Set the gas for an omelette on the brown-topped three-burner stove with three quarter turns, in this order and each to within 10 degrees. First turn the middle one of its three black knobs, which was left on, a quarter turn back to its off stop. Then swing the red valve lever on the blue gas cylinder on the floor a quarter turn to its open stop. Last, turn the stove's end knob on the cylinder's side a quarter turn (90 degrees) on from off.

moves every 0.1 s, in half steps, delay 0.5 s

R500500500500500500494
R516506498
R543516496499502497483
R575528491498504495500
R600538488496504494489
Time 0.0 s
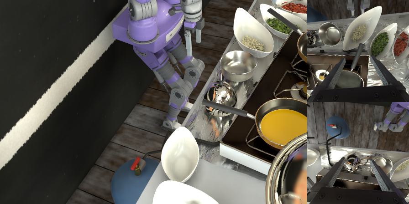C546 R514748562500600500546500589080e470673656 L607737624500600500546500589080e541696698

R612544489495504491500
R617546489495506491491
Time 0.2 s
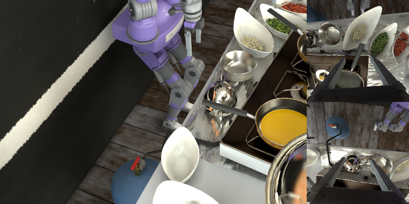C546 R514748562500600500546500589079e470673656 L607737624500600500546500589080e541696698

R614550490495506491500
R612554489495506491495
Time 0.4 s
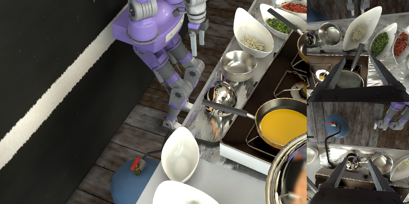C546 R520750562501600499546500589063e471673654 L607737624500600500546500589080e541696698

R608560489496504490500
R602566487496504490500
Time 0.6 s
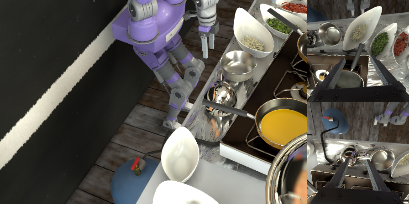C546 R531755560503600498548500588052e474674650 L607737624500600500546500589080e541696698

R590570486497504492500
R569570489496504494500
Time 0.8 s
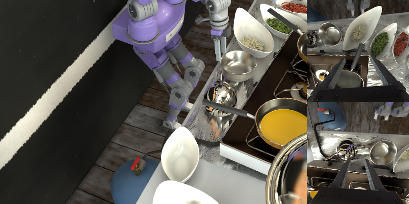C546 R544760559506600496550501587043e478676645 L607737624500600500546500589080e541696698

R542564491
R522550494499502497497
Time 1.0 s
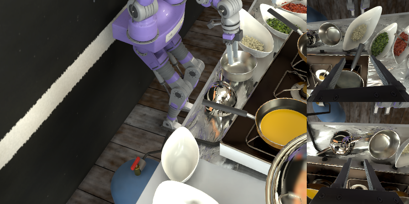C546 R556766558509599494552501586038e483678640 L607737624500600500546500589080e541696698

R508532497
R501514498
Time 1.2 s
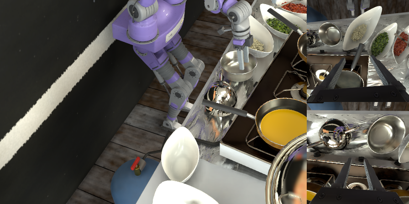C546 R567773557512599492553500585038e489682636 L607737624500600500546500589080e541696698

hold
hold
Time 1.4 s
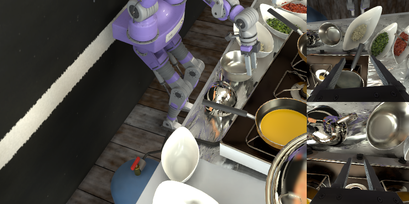C546 R573781556514599491554500584038e494686632 L607737623500600500546500589080e541696698

hold
hold
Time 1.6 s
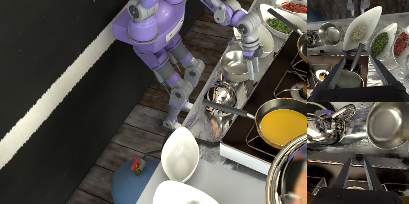C546 R575786555514599491555500584037e497688630 L607737624500600500546500589080e541696698

R501514498
R503530497
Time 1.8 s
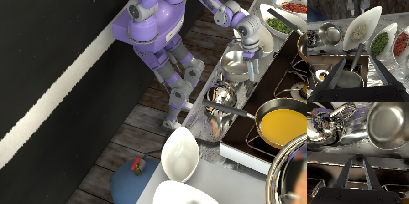C546 R575787555514599491555500584035e497689629 L607737624500600500546500589080e541696698

R503540497
R503540499
R502532501
R502522501
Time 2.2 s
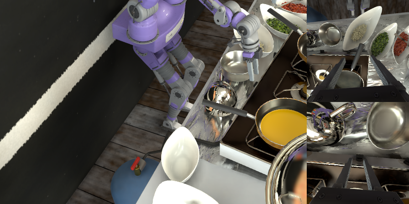C546 R575787555514599491555500584035e497689629 L607737624500600500546500589080e541696698

R501516503
R501514503
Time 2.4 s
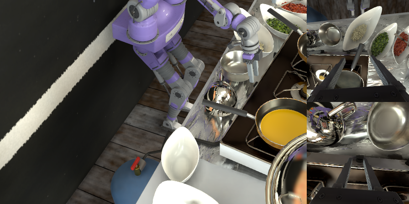C546 R575790555514599491555500584035e498690628 L607737624500600500546500589080e541696698

R502512501
R500514500500500500495
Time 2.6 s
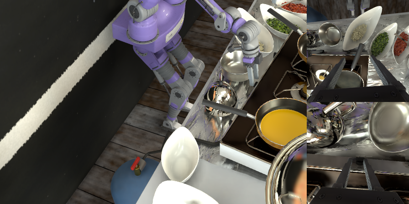C546 R575794555514599491555500584035e500691627 L607737623500600500546500589080e541696698

R501514503
R503514503500500500489
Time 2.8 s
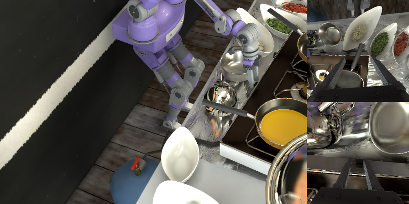C546 R576797555514599491555500584035e500692627 L607737624500600500546500589080e541696698

R503508503
R503504503
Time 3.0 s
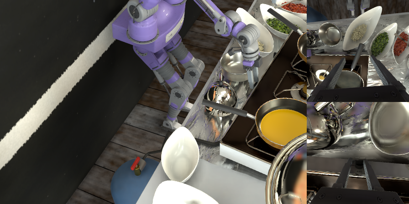C546 R576798555514598491555500584035e501692626 L607737624500600500546500589080e541696698

hold
hold
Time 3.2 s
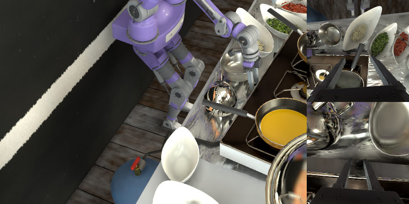C546 R576799555515598491555500584035e501693626 L607737624500600500546500589080e541696698

R500500500500500500484
hold
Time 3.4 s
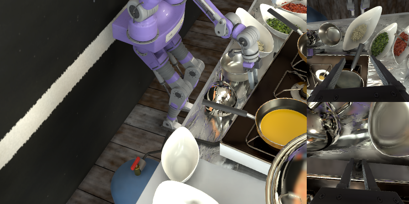C546 R576801556515598491555500584024e502693626 L607737624500600500546500589080e541696698

hold
R498500499
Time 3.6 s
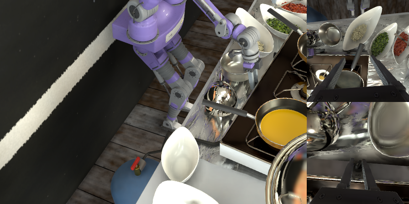C546 R576801556515598491555500584024e502693626 L607737623500600500546500589080e541696698

hold
R498500499500500500497
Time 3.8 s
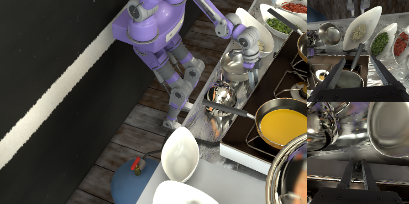C546 R576801556515598491555500584024e502693626 L607737624500600500546500589080e541696698

R498500499500500500506
hold
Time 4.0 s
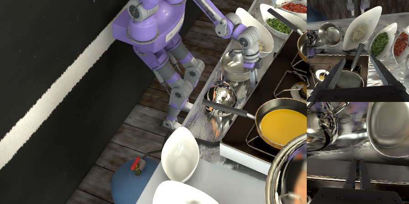C546 R577801556515598491555500584009e502693626 L607737624500600500546500589080e541696698

hold
hold
hold
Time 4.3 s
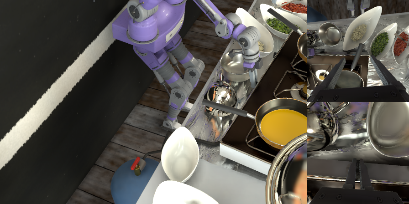C546 R577801556515598491555500584009e502693626 L607737624500600500546500589080e541696698

R498500499500500500515
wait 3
R500494500
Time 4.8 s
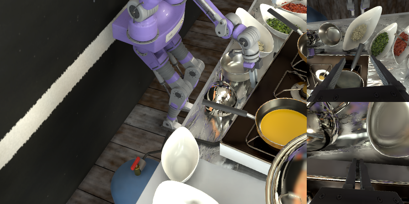C546 R577801556515598491555500584009e502693626 L607737624500600500546500589080e541696698

R500482500
R492454503500504500500
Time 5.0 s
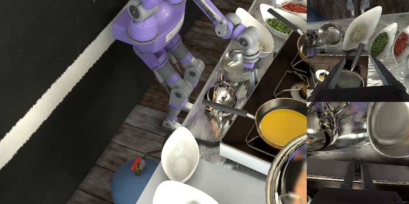C546 R576801556515598491555500584023e502693626 L607737624500600500546500589080e541696698

R482418508500508500500
R457406511502516501503
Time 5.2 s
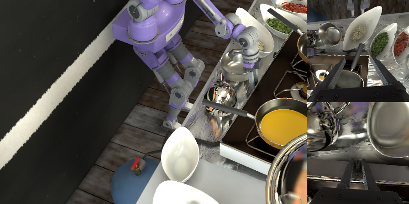C546 R576801556515598491555500584024e502693626 L607737624500600500546500589080e541696698

R425420511502522501500
R402438508504526501505
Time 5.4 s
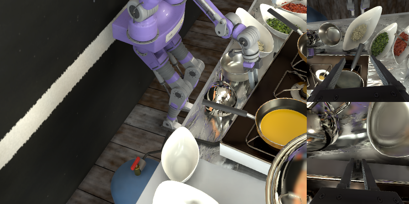C546 R576800556515598491555500584024e502693626 L607737624500600500546500589080e541696698

R394448507504528501500
R391456508504528501500
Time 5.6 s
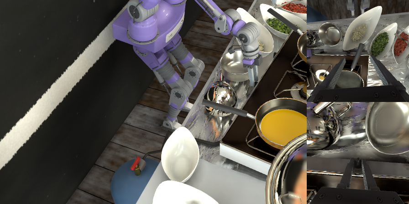C546 R575794557514599491556500583024e500691627 L607737623500600500546500589080e541696698

R387464507504528501500
R386480499504528501504
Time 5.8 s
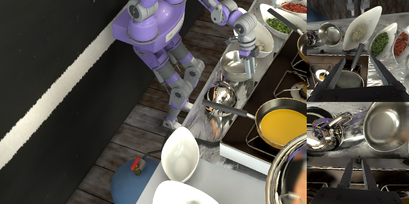C546 R570784558513599490562499579027e495686632 L607737624500600500546500589080e541696698

R385502492504528501500
R388524483504528501500
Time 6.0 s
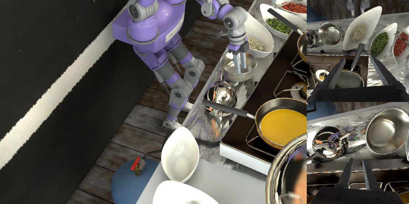C546 R559778559512599490569499572029e489681636 L607737624500600500546500589080e541696698

R395542473504530501500
R403554461504530501503
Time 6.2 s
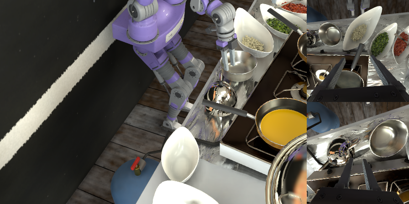C546 R547773559511599490576498565029e482678642 L607737624500600500546500589080e541696698

R410562455504528501500
R414566452503528503500
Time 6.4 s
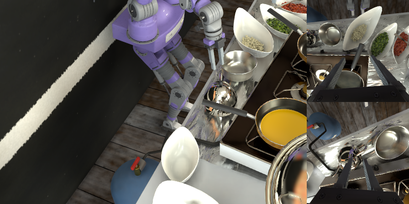C546 R534772559510599490583497556033e477675646 L607737624500600500546500589080e541696698

R414566450503528503500
R414564450504528501503
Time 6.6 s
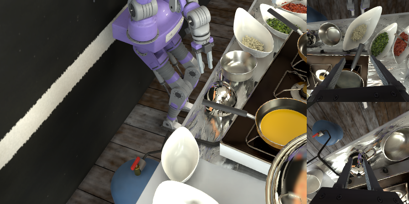C546 R522775557509599491588497547033e475674648 L607737624500600500546500589080e541696698

R414564452504528501500
R414566452504528501500
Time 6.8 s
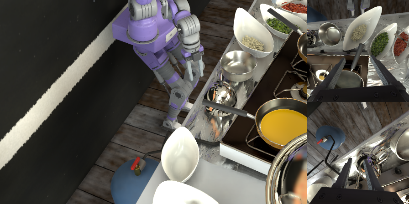C546 R512781552508599491593496537036e475675646 L607737624500600500546500589080e541696698

R414566452504528501500
R414564452503528503503
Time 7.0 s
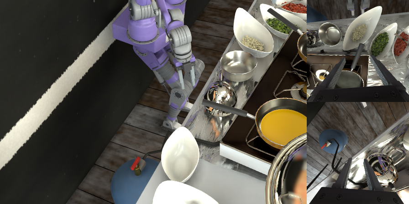C546 R503788547506599492596496527036e475676640 L607737624500600500546500589080e541696698

R414564450503528503500
R414564450504528501500
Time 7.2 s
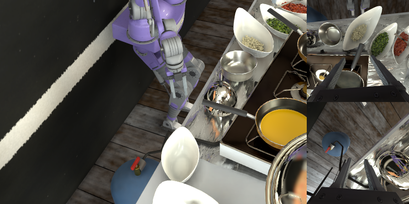C546 R494795542505600493599496517039e476679632 L607737624500600500546500589080e541696698

R414566452504528501500
R414566452504528501500
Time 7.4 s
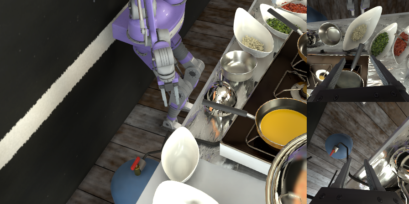C546 R484803537504600494600496506039e475682624 L607737624500600500546500589080e541696698

R414564452504528501500
R415566453504528501504
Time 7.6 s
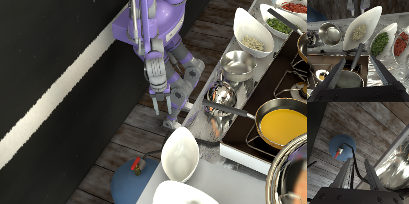C546 R475810532503600494600497496042e473687616 L607737624500600500546500589080e541696698

R415568453504526501500
R429572461504524501500
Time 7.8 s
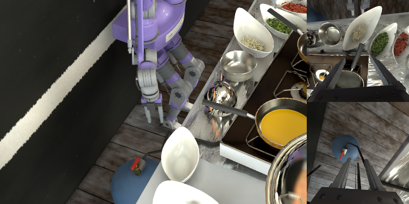C546 R466817526502600496599497485042e470692608 L607737624500600500546500589080e541696698

R456576476501518503500
R481572488499512502500
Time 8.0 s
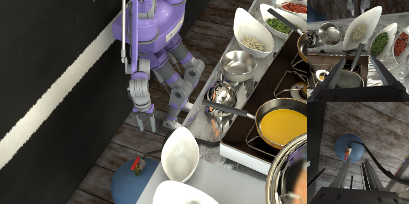C546 R457824521502600497597498475042e466698601 L607737624500600500546500589080e541696698

R495556496500508500500
R500534500
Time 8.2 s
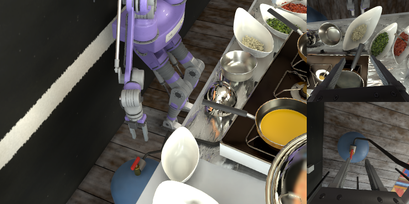C546 R448831516501600498594498465046e462706594 L607737624500600500546500589080e541696698

R500514500
hold
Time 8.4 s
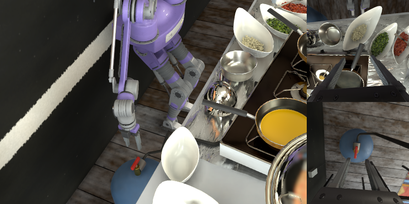C546 R441839512501600500590499457046e457714589 L607737623500600500546500589080e541696698

hold
hold
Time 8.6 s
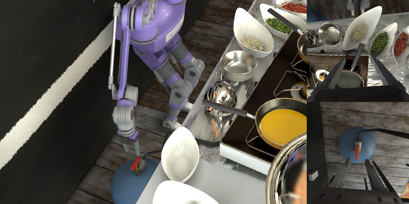C546 R439847511500600500589500454046e455721585 L607737623500600500546500589080e541696698

R497524503500498500497
R496548505500496500492
